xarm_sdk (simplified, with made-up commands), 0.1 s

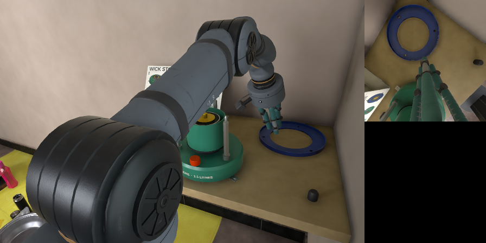R 834 -92 122, 36 -17 -92, -20 -97 11, 23. Base. Camera 117 -145 523, 77 45 -46, 45 -89 -11
arm.set_servo_cartesian([833.7, -91.7, 121.7, 173.3, -22.5, -8.9])
arm.set_gripper_position(153)
base.move(0.0, 0.0, 0.0)

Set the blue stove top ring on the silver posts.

arm.set_servo_cartesian([846.2, -94.1, 74.2, 168.6, -24.3, 0.6])
base.move(0.0, 0.2, 0.0)
